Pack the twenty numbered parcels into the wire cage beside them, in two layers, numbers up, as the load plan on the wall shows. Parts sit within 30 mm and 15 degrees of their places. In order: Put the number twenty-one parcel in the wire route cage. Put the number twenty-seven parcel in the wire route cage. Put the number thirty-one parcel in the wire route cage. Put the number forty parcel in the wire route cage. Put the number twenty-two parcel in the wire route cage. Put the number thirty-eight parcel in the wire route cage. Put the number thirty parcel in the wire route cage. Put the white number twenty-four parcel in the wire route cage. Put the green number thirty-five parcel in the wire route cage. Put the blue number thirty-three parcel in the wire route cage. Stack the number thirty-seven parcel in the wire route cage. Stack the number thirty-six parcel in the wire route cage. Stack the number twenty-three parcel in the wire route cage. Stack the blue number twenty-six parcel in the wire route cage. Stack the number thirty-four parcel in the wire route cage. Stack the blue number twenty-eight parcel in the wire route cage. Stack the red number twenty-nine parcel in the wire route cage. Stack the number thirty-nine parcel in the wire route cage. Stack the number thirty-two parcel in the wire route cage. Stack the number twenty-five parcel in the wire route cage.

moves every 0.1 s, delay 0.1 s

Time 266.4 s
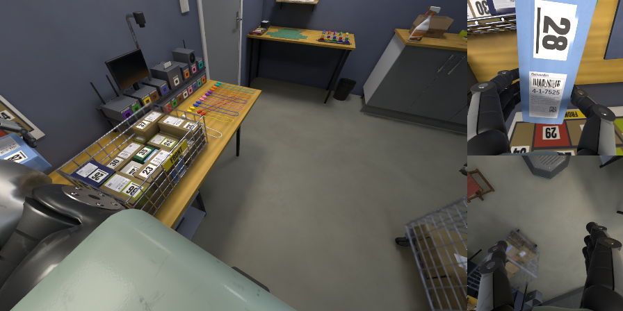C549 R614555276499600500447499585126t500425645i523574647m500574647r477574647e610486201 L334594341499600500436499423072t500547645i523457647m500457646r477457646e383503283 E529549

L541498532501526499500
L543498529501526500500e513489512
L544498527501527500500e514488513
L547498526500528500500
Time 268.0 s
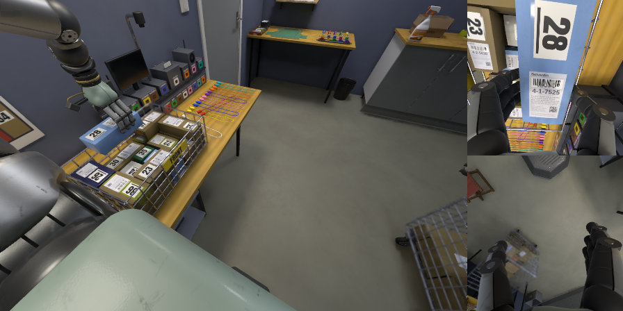C549 R613555276499600500447499584126t500425645i523574647m500574647r477574647e610486201 L396594370500600500408500539072t500547645i523457647m500457646r477457646e397494296 E529549

L500510498
L500523497499499500500
L500532497
L500535499499500500500
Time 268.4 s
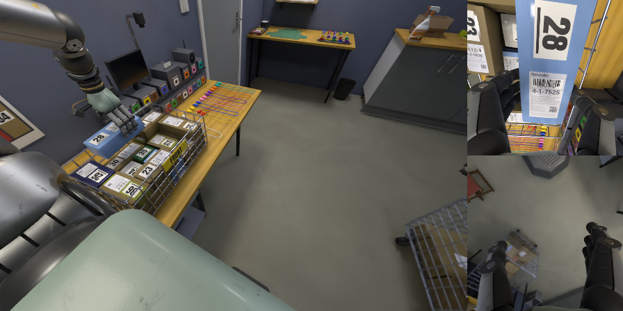C549 R613555276499600500447499584126t500425645i523574647m500574647r477574647e610486201 L396603369500600499407500538072t500547645i523457647m500457646r477457646e395498299 E529549

L500534499
L500529499
L500523498
L500518497
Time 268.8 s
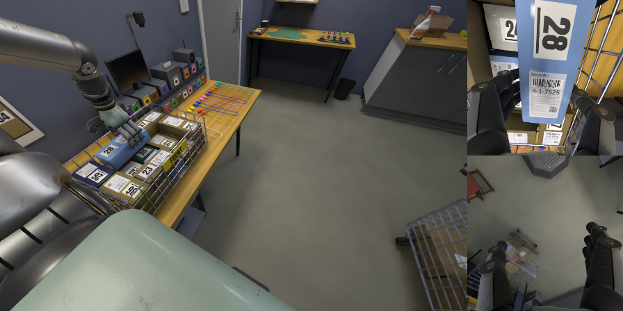C549 R613555276499600500447499584126t500425645i523574647m500574647r477574647e610486201 L396617369500600498408501538072t500547645i523457647m500457646r477457646e392505303 E529549

L501514498
L500509499
L500504499
hold
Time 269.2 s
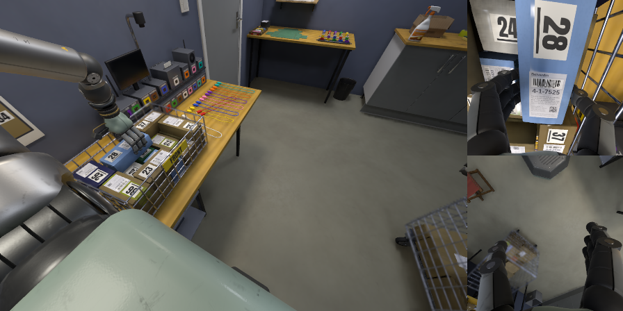C549 R613555276499600500447499585126t500425645i523574647m500574647r477574647e610486201 L396622369500600498408501538072t500547645i523457647m500457646r477457646e391508305 E529549

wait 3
Lt500489500i500505500m500506500r500506500
Lt500496500i500502500m500502500r500502500
Lt500501500i500499500m500499500r500499500
L501499498
Li500499500m500499500r500499500
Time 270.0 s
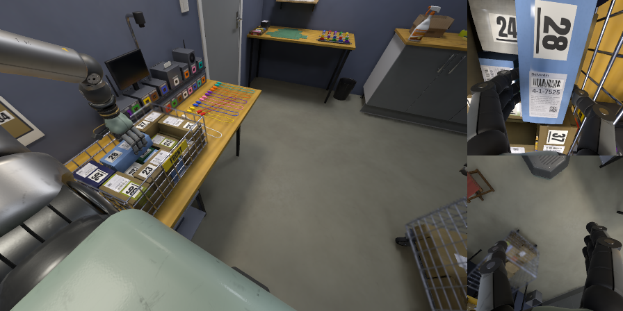C549 R613555276499600500447499584126t500425645i523574647m500574647r477574647e610486201 L396622369500600499408501538076t500549645i523456647m500455646r477455646e391508305 E529549

Lt500501500i500499500m500499500r500499500
Lt500502500i500497500m500497500r500497500
Lt500503500i500497500m500497500r500497500
Lt500503500i500497500
Lt500501500m500498500r500498500
L500498498501500501500
L498493497503501505500t500499500i500499500
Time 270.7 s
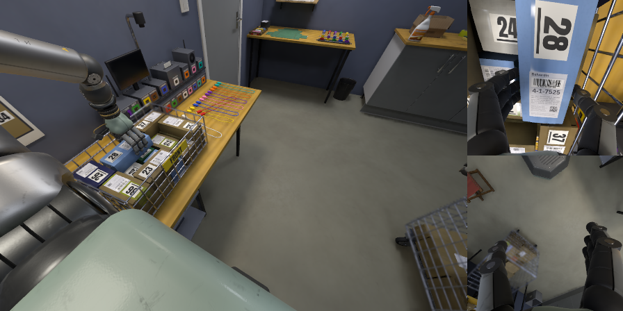C549 R613555276499600500447499585126t500425645i523574647m500574647r477574647e610486201 L396622369500600499408500538082t500551645i523452647m500452647r477452646e391508305 E529549

L497488496505501509500
L496488495506501513500
L495491496507500515500e513485501
L495494498507500516500
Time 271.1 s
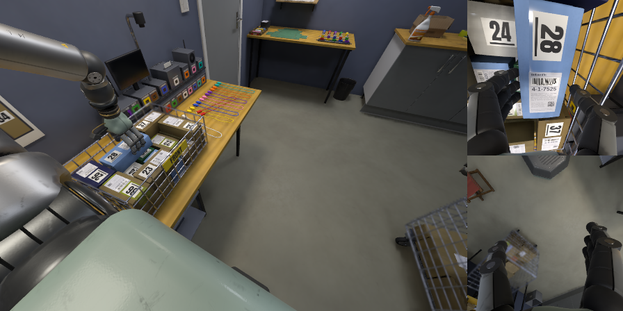C549 R613555276499600500447499585126t500425645i523574647m500574647r477574647e610486201 L394618368482598508410480538082t500551645i523451647m500451647r477451646e394502303 E529549

L496494500507500516500
L496494501507500517500
L496495501507500517500
L496496500506500515500
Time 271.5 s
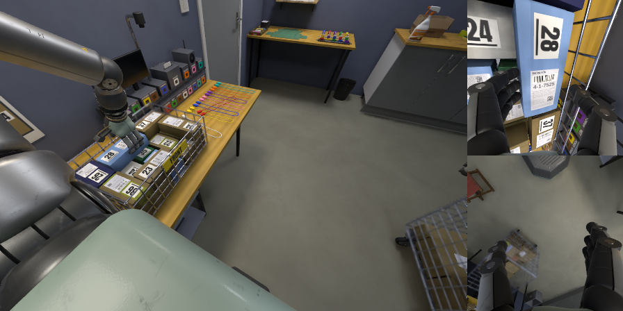C549 R613555276499600500447499584126t500425645i523574647m500574647r477574647e610486201 L391616369458589518418455535082t500551645i523451647m500451646r477451646e401499307 E529549

L496496500506500514500i500501500e513503516
L498497500504500508500e506504510
hold
L499499499
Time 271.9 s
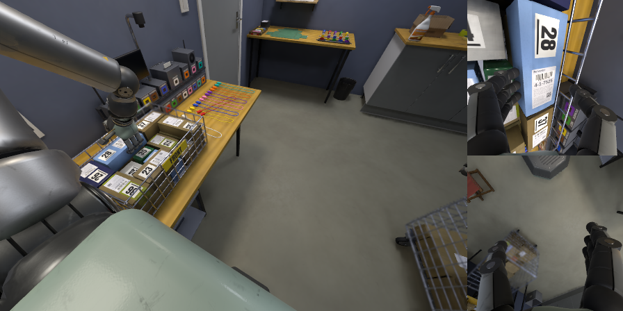C549 R613555276499600500447499585126t500425645i523574647m500574647r477574647e610486201 L390615369447582523425443532082t500551645i523451647m500451647r477451646e404499311 E529549

L499499499500500500500
L500499499
hold
L502497498t500502500i500498500m500498500r500498500
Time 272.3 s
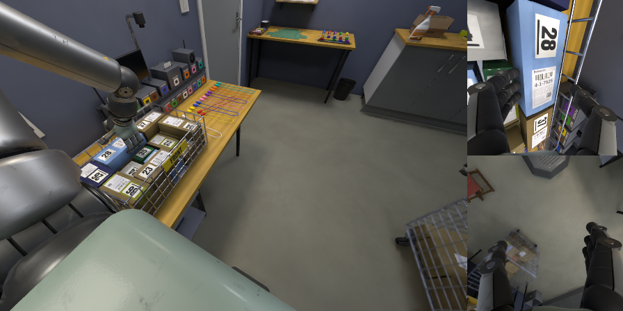C549 R613555276499600500447499584126t500425645i523574647m500574647r477574647e610486201 L390615370447582523425443532082t500551645i523451647m500451647r477451646e404499311 E529549

L505494496e497501498
L507488496e493502496
L506483496e494499493
L501476496500499500500e497493488
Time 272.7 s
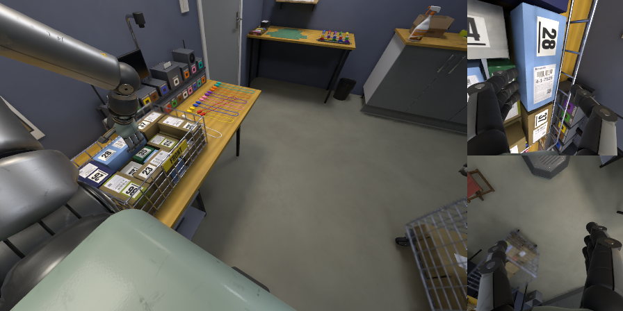C549 R613555276499600500447499585126t500425645i523574647m500574647r477574647e610486201 L393611369447582523425443532085t500552645i523449647m500449647r477449646e402499309 E529549

L495470495499498498500e497488481
L483471492498495495500
L468476488497491491500
L458484485496489487500
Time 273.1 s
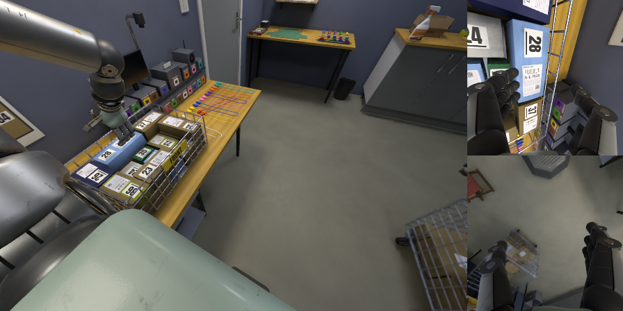C549 R613555276499600500447499585126t500425645i523574647m500574647r477574647e609486201 L385599366452586516418450528085t500552645i523449647m500449647r477449646e396495297 E529549

L454490484496488486500
L454496484497488486500
L454498483497487486500
L455498482498487486500
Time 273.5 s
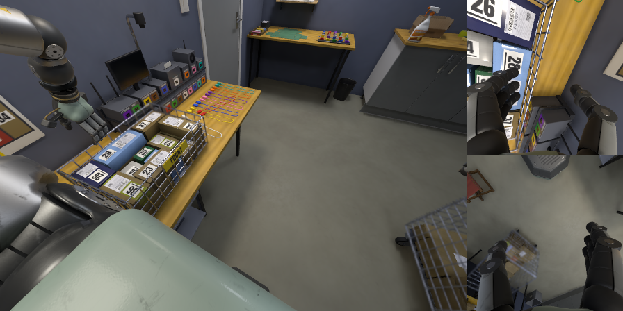C549 R613555276499600500447499584126t500425645i523574647m500574647r477574647e610486201 L366597359471596504405471513085t500552645i523449647m500449647r477449646e389498287 E529549

L454498482499487486500
L457502484500488486500
L461507485500489487500
L470511488500491490500
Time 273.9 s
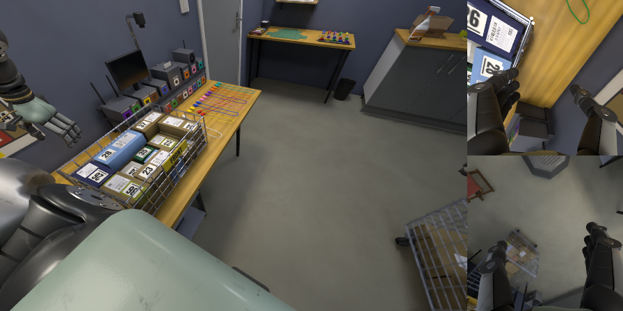C549 R613555276499600500447499584126t500425645i523574647m500574647r477574647e610486201 L347599352492600500400492495085t500552645i523449647m500449647r477449646e383504286 E529549

L482513492501494493500
L492510496501496496500
L498503497
hold
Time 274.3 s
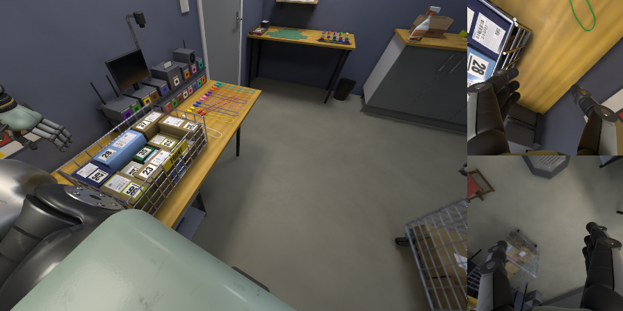C549 R614555276499600500447499584126t500425645i523574647m500574647r477574647e610486201 L342603350500600500401500489085t500552645i523449647m500449647r477449646e381509287 E529549

hold
hold
B499500502
B498499508
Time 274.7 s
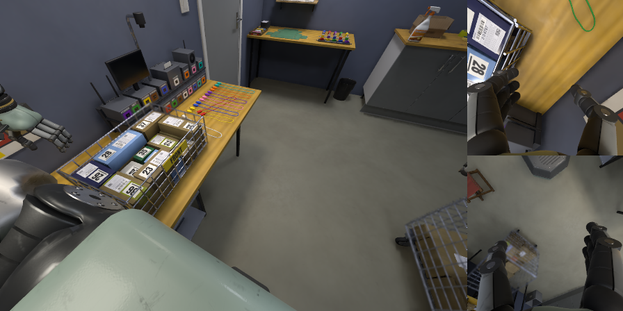C549 R614555276499600500447499585126t500425645i523574647m500574647r477574647e610486201 L342603350499600500401499489085t500552645i523449647m500449647r477449646e380509286 E529549

B496497518
B493495528
B490494536
B488493544
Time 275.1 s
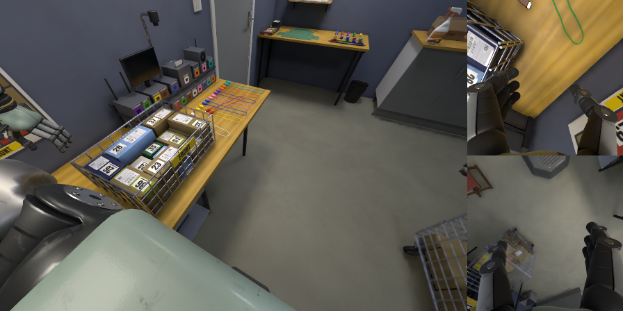C549 R614555276499600500447499584126t500425645i523574647m500574647r477574647e610486200 L342603350499600500401499489085t500552645i523449647m500449647r477449646e380509286 E529549

B487491552
B485490559
B484489564
B483488571
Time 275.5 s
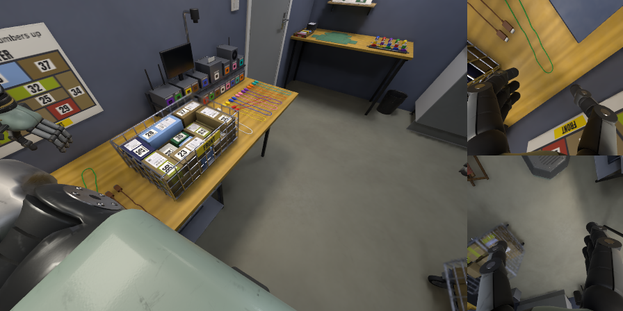C549 R614555276499600500447499585126t500425645i523574647m500574647r477574647e610486201 L342603350499600500401499489085t500552645i523449647m500449647r477449646e381509286 E529549

B482487575
B481486577
B480486578
B480486579
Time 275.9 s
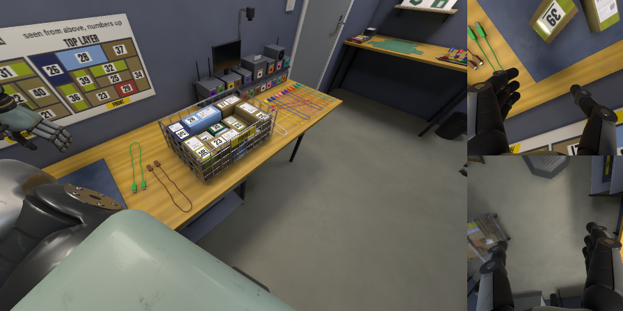C549 R614555276499600500447499584126t500425645i523574647m500574647r477574647e610486201 L342603350499600500401499489085t500552645i523449647m500449647r477449646e381509286 E529549

B480486580
B481486578
B481487576
B482488570
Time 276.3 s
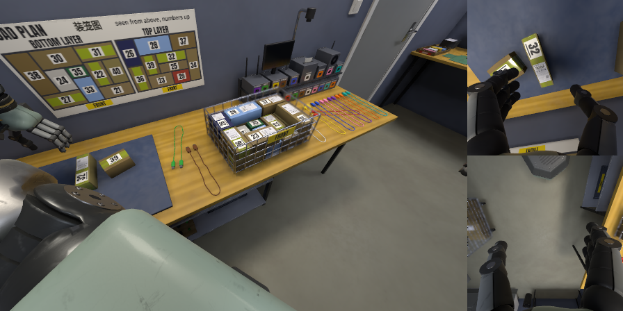C549 R614555276499600500447499585126t500425645i523574647m500574647r477574647e610486201 L342603350499600500401499489085t500552645i523449647m500449647r477449646e381509287 E529549

B483489567
B485489563
B487490555
B488492546
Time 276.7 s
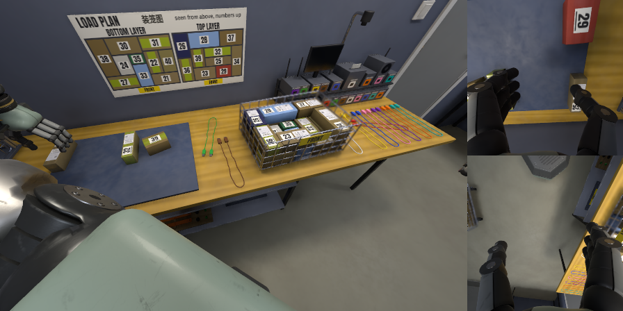C549 R614555276499600500447499585126t500425645i523574647m500574647r477574647e611486202 L342603350500600500401500489085t500552645i523449647m500449647r477449646e381509287 E529549

B490494539
B492495532
B494497522
B497498512
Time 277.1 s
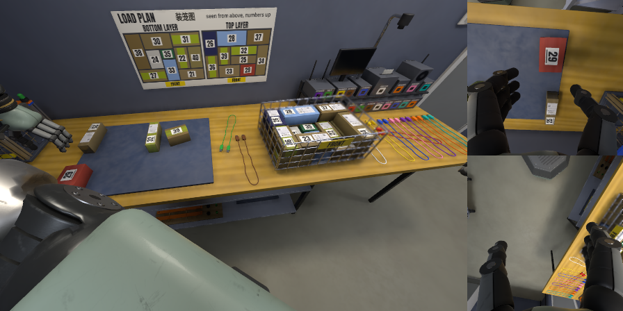C549 R614555276499600500447499585126t500425645i523574647m500574647r477574647e610486202 L342603350499600500401499489085t500552645i523449647m500449647r477449646e381509287 E529549

hold
hold
hold
hold
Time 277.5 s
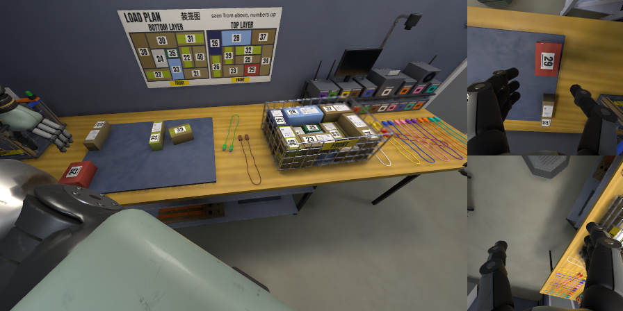C549 R614555276499600500447499585126t500425645i523574647m500574647r477574647e610486201 L342603350499600500401499489085t500552645i523449647m500449647r477449646e380509286 E529549

hold
L499510495
L498523492
L498536492500499499500
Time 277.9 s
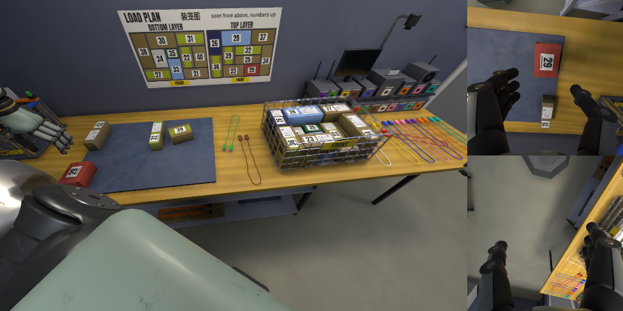C549 R614555276499600500447499585126t500425645i523574647m500574647r477574647e610486201 L341608349499600500401499489085t500552645i523449647m500449647r477449646e379511286 E529549

L499544494
L499548496
L499545498
L500537499
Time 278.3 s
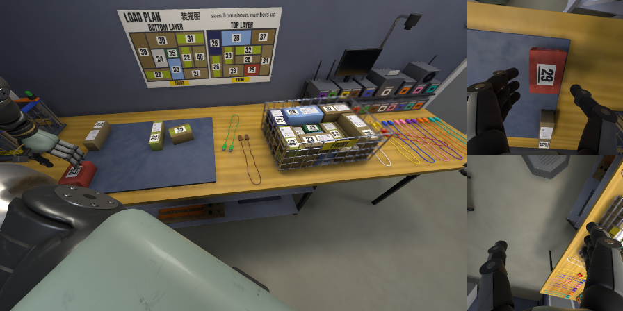C549 R614555276499600500447499584126t500425645i523574647m500574647r477574647e610486201 L341628347500600500401500488085t500552645i523449647m500449647r477449646e375521287 E529549

L501530498
L501523498
L501516499
L500508499
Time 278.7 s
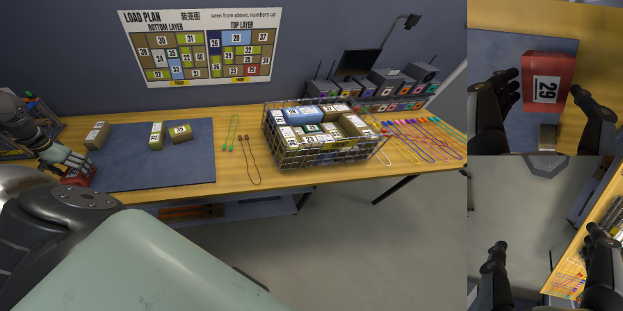C549 R614555276499600500447499585126t500425645i523574647m500574647r477574647e610486201 L341640347500600500401500488085t500552645i523449647m500449647r477449646e373527290 E529549

hold
hold
hold
L501499499t500495500i500504500m500504500r500504500
Lt500494500i500507500m500507500r500507500
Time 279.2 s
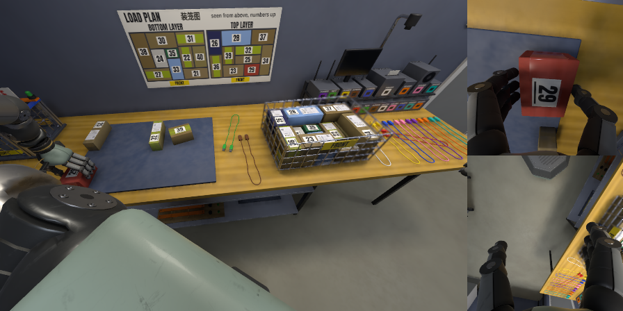C549 R614555276499600500447499584126t500425645i523574647m500574647r477574647e610486201 L341640347500600500401500488084t500552645i523450647m500450647r477449646e373528290 E529549

Li500510500m500505500r500505500
Li500505500m500505500r500505500
Lt500503500i500499500m500505500r500505500
Li500499500m500505500r500505500
Lt500498500i500502500m500501500r500501500
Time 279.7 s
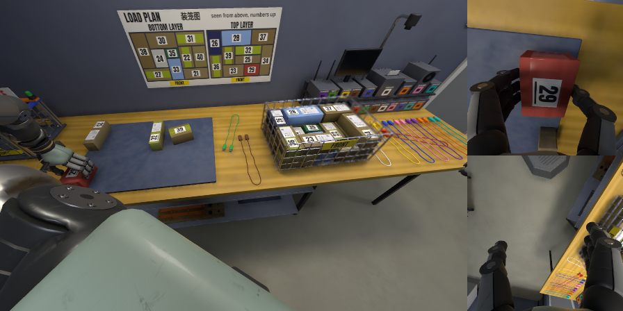C549 R614555276499600500447499584126t500425645i523574647m500574647r477574647e610486201 L341640347500600500401500488076t500550645i523455647m500456647r477456646e373528290 E529549

Lt500490500i500505500m500502500r500502500
Lt500483500i500508500m500504500r500504500
Li500507500m500506500r500506500
L501491499t500484499i500510500m500509500r500508500
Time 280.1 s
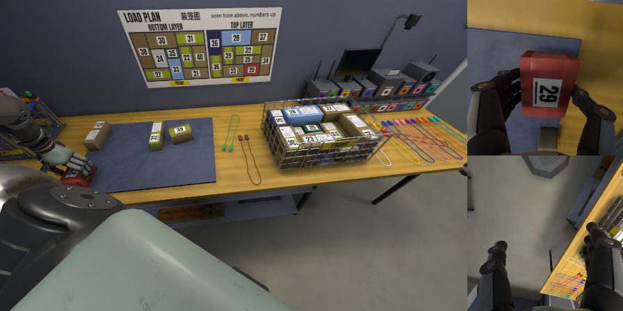C549 R614555276499600500447499585126t500425645i523574647m500574647r477574647e610486201 L341640347500600500401500488073t500547645i523456647m500456647r477456647e373528290 E529549

L502478499500501500500r500509500
L506465500500503500500i500510499
L514455503500505500500
L523453505500507500500
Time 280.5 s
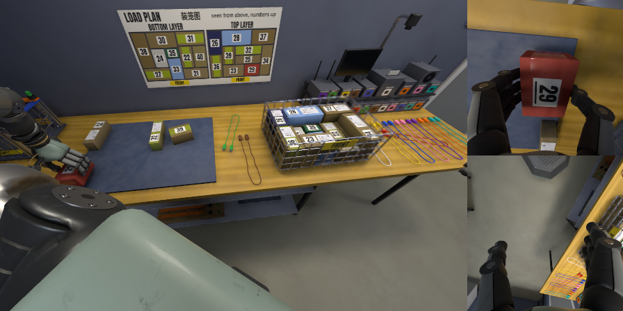C549 R614555276499600500447499584126t500425645i523574647m500574647r477574647e610486201 L343630348500600500400500491072t500547645i523457647m500457647r477457647e375520287 E529549

L530457508500509500500
L536462510500510500500
L540468512500510500500
L542472513500510500500
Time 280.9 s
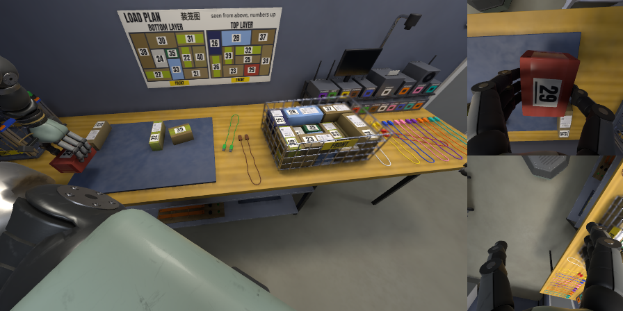C549 R614555276499600500447499585126t500425645i523574647m500574647r477574647e610486201 L357612352499600500400499505072t500547645i523457647m500457647r477457647e379510285 E529549

L544475513500509500500
L547478513500509499500
L548480514500510499500
L549483514500510500500
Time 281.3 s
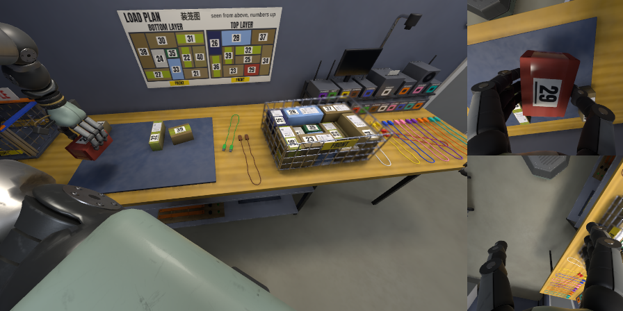C549 R614555276499600500447499585126t500425645i523574647m500574647r477574647e610486201 L377602358500600500402500519072t500547645i523457647m500457647r477457647e383505287 E529549

L549486514500510500500
L549488515500510499500
L550490515500510499500
L551493515501510500500
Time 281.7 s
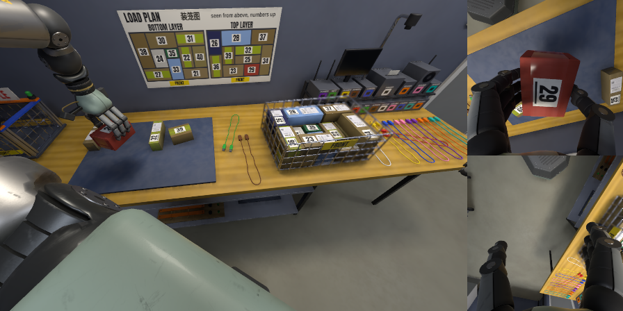C549 R613555276499600500447499585126t500425645i523574647m500574647r477574647e610486201 L398596365499600500406500534072t500547645i523457647m500457647r477457647e388503295 E529549

L552495515501510500500
L548496514500510499500
L545497513500509499500
L539498511500508499500
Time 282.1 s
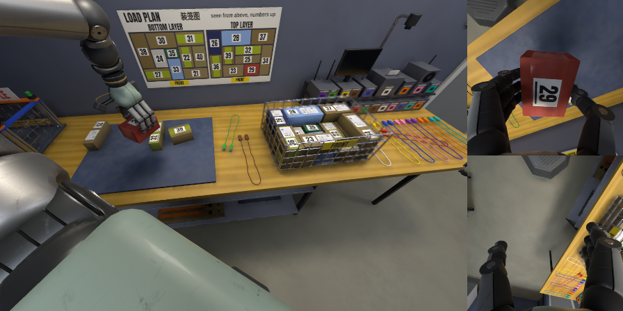C549 R613555276499600500447499585126t500425645i523574647m500574647r477574647e610486201 L420595372499600500412499548072t500547645i523457647m500457647r477457647e397501305 E529549

L528499508500506500500
L517498504
L507498500501501499500
hold
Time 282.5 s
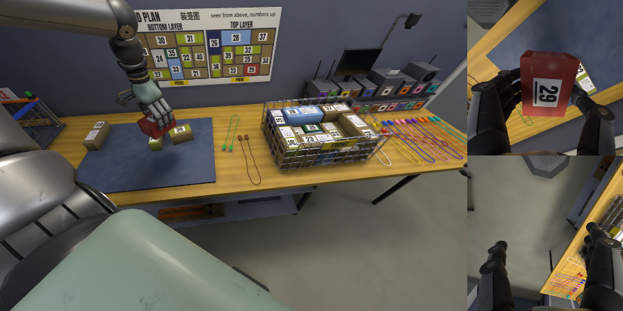C549 R613555276499600500447499585126t500425645i523574647m500574647r477574647e610486200 L431595375499600500416499554072t500547645i523457647m500457647r477457647e401500309 E529549

hold
L499499499
hold
hold
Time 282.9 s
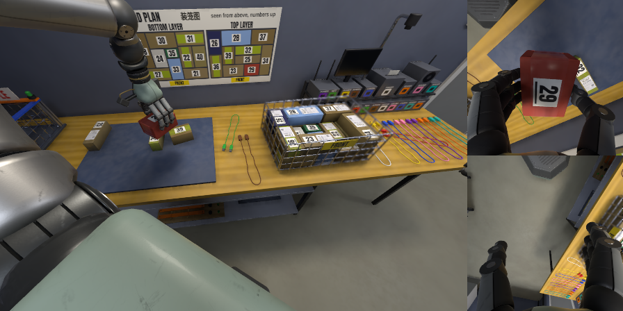C549 R613555276499600500447499585126t500425645i523574647m500574647r477574647e610486201 L431595376500600500416500554072t500547645i523457647m500457647r477457647e401500309 E529549

L499499499
hold
hold
hold
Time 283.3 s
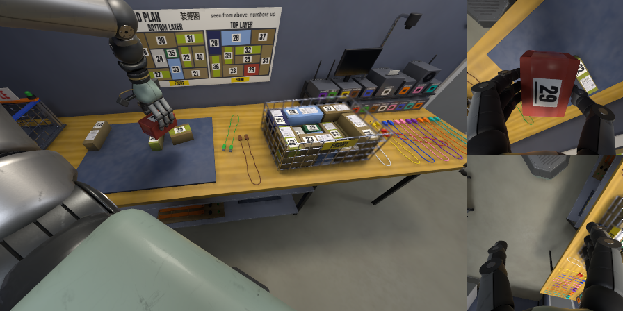C549 R613555276499600500447499585126t500425645i523574647m500574647r477574647e610486201 L430595376500600500416500554072t500547645i523457647m500457647r477457647e401500309 E529549

hold
B502500495
B506499485
B511497474
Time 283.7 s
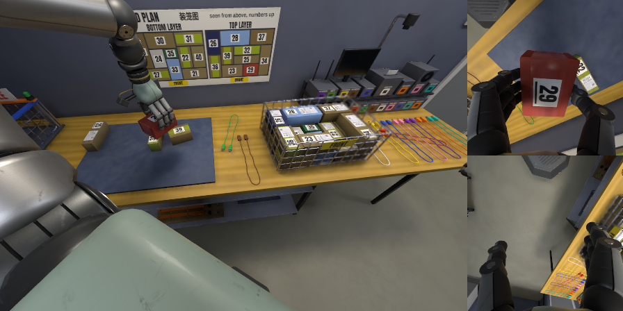C549 R613555276500600501447499585126t500425645i523574647m500574647r477574647e610486201 L431595376500600501416500554072t500547645i523457647m500457647r477457647e401500309 E529549

B515496463
B519495454
B523494446
B526494439
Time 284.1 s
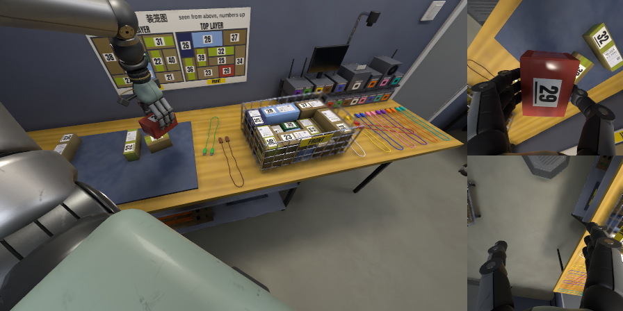C549 R614555276499600500447499585126t500425645i523574647m500574647r477574647e610486201 L431595376500600500416500554072t500547645i523457647m500457647r477457647e401500309 E529549

B528493432
B529492427
B531491424
B531491423
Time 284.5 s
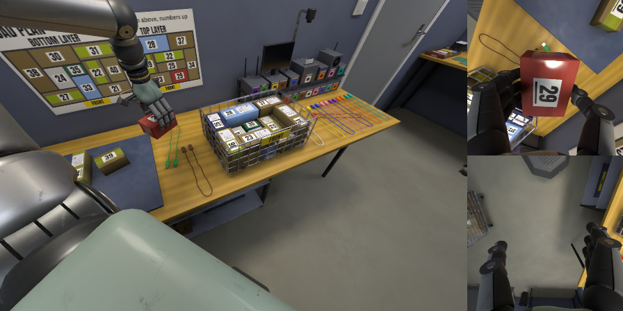C549 R614555276499600500447499585126t500425645i523574647m500574647r477574647e610486200 L431595376500600500416500554072t500547645i523457647m500457647r477457647e401500309 E529549

B532490420
R501500498 B531491423
L500498497 B530492427
B529492429
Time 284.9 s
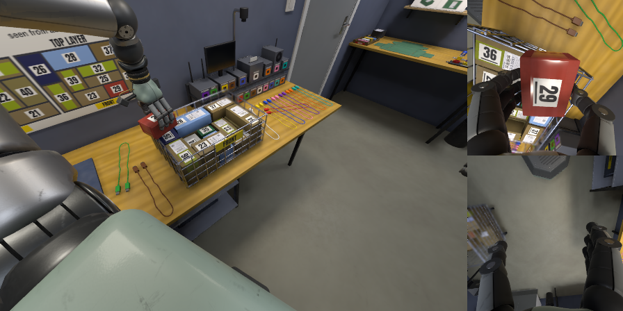C549 R613555276499600500447499585126t500425645i523574647m500574647r477574647e610486200 L430595375500600500416500554072t500547645i523457647m500457647r477457647e400500308 E529549

B526493435
B524494441
B521495449
B517496459
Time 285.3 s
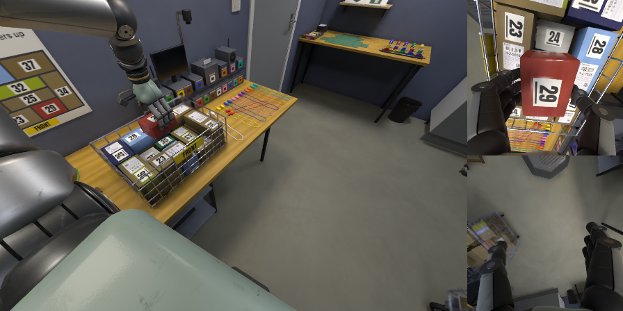C549 R613555276499600500447499584126t500425645i523574647m500574647r477574647e609486200 L430595375500600500416500554072t500547645i523457647m500457647r477457647e400500308 E529549

B513497468
B509498478
B504499489
hold
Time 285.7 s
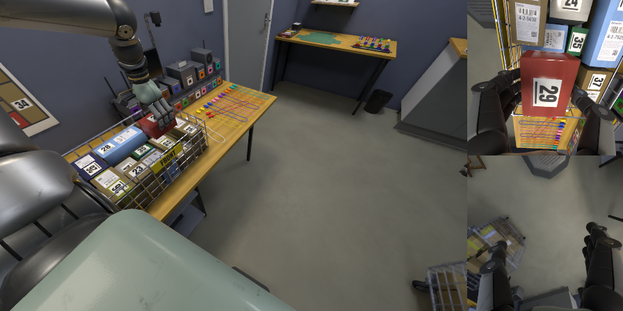C549 R613555276499600500447499584126t500425645i523574647m500574647r477574647e609486200 L430595375500600500416500554072t500547645i523457647m500457647r477457647e400500308 E529549

hold
hold
hold
hold
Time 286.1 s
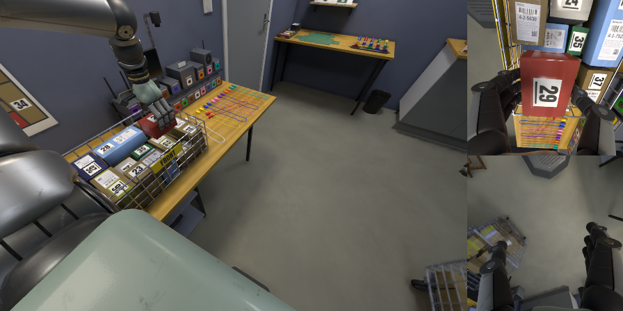C549 R613555276499600500447499584126t500425645i523574647m500574647r477574647e610486201 L430595376500600500416500554072t500547645i523457647m500457647r477457647e401500309 E529549

hold
hold
hold
L501510499
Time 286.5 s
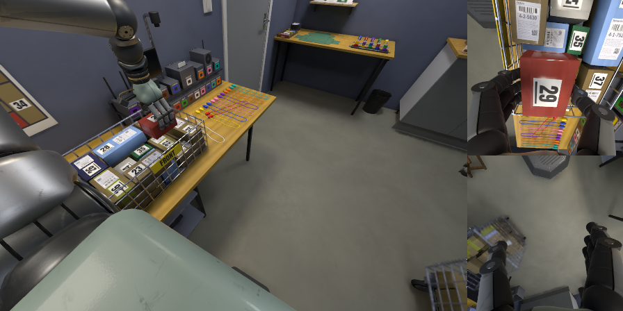C549 R613555276499600500447499585126t500425645i523574647m500574647r477574647e610486201 L430595376500600500416500554072t500547645i523457647m500457647r477457647e401500309 E529549

L503522499501499500500
L503531500
L501534500
L501533499
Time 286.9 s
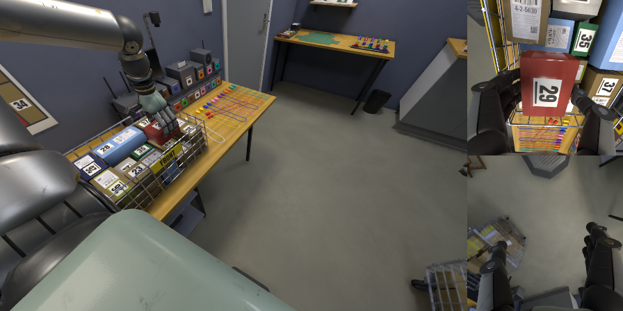C549 R613555276499600500447499584126t500425645i523574647m500574647r477574647e610486201 L431608376500600501416499554072t500547645i523457647m500457647r477457647e399506313 E529549

L501529497
L503522497
L504518496
L503513497
